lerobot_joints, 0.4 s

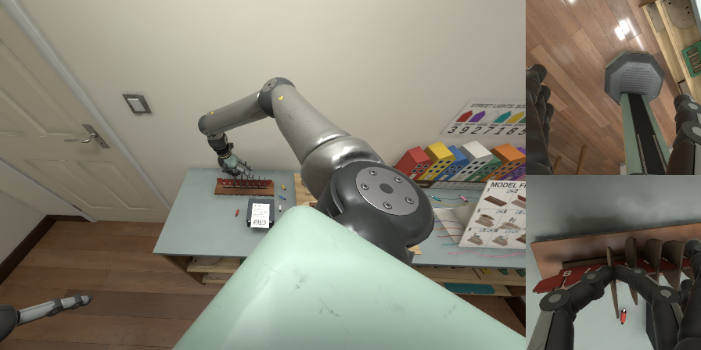R joints 93 40 -126 70 -67 6 -95, 579 -426 108, -5 -19 -98, -80 -58 15, 0, tips 0 -8 144, 23 78 145, 0 6 146, -23 82 144. L joints 126 45 -123 127 -70 16 -103, 432 222 303, 0 0 -100, 0 -100 0, 126, tips 0 76 145, 23 -74 147, 0 -74 147, -23 -74 147. Torso joints 841. Base. Head -51 49. Camera 105 -61 764, 41 -51 -75, -78 -63 0
{"right_j1.pos": 92.8, "right_j2.pos": 39.8, "right_j3.pos": -125.8, "right_j4.pos": 70.1, "right_j5.pos": -66.6, "right_j6.pos": 5.6, "right_j7.pos": -94.6, "right_grip.pos": 0, "right_thumb_x.pos": 0.0, "right_thumb_y.pos": -8.0, "right_thumb_z.pos": 143.8, "right_index_x.pos": 23.0, "right_index_y.pos": 77.7, "right_index_z.pos": 144.9, "right_middle_x.pos": 0.0, "right_middle_y.pos": 6.0, "right_middle_z.pos": 145.9, "right_ring_x.pos": -23.0, "right_ring_y.pos": 82.0, "right_ring_z.pos": 143.8, "left_j1.pos": 125.5, "left_j2.pos": 45.2, "left_j3.pos": -123.0, "left_j4.pos": 126.9, "left_j5.pos": -70.3, "left_j6.pos": 15.5, "left_j7.pos": -102.7, "left_grip.pos": 100, "left_thumb_x.pos": 0.0, "left_thumb_y.pos": 75.7, "left_thumb_z.pos": 144.9, "left_index_x.pos": 23.0, "left_index_y.pos": -74.0, "left_index_z.pos": 146.5, "left_middle_x.pos": 0.0, "left_middle_y.pos": -74.0, "left_middle_z.pos": 146.6, "left_ring_x.pos": -23.0, "left_ring_y.pos": -74.0, "left_ring_z.pos": 146.5, "t1.pos": 840.6, "forward.pos": 0.0, "left.pos": 0.0, "turn_left.pos": 0.0, "pan.pos": -50.9, "tilt.pos": 48.7}

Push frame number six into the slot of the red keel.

{"right_j1.pos": 90.2, "right_j2.pos": 38.8, "right_j3.pos": -126.0, "right_j4.pos": 67.7, "right_j5.pos": -64.5, "right_j6.pos": 5.5, "right_j7.pos": -95.0, "right_grip.pos": 0, "right_thumb_x.pos": 0.0, "right_thumb_y.pos": -6.1, "right_thumb_z.pos": 142.8, "right_index_x.pos": 23.0, "right_index_y.pos": 77.8, "right_index_z.pos": 144.8, "right_middle_x.pos": 0.0, "right_middle_y.pos": 1.6, "right_middle_z.pos": 144.4, "right_ring_x.pos": -23.0, "right_ring_y.pos": 81.7, "right_ring_z.pos": 144.0, "left_j1.pos": 125.5, "left_j2.pos": 45.2, "left_j3.pos": -123.0, "left_j4.pos": 126.9, "left_j5.pos": -70.3, "left_j6.pos": 15.5, "left_j7.pos": -102.7, "left_grip.pos": 100, "left_thumb_x.pos": 0.0, "left_thumb_y.pos": 75.7, "left_thumb_z.pos": 144.9, "left_index_x.pos": 23.0, "left_index_y.pos": -74.0, "left_index_z.pos": 146.5, "left_middle_x.pos": 0.0, "left_middle_y.pos": -74.0, "left_middle_z.pos": 146.5, "left_ring_x.pos": -23.0, "left_ring_y.pos": -74.0, "left_ring_z.pos": 146.5, "t1.pos": 840.6, "forward.pos": 0.1, "left.pos": 0.0, "turn_left.pos": 0.0, "pan.pos": -50.8, "tilt.pos": 48.7}
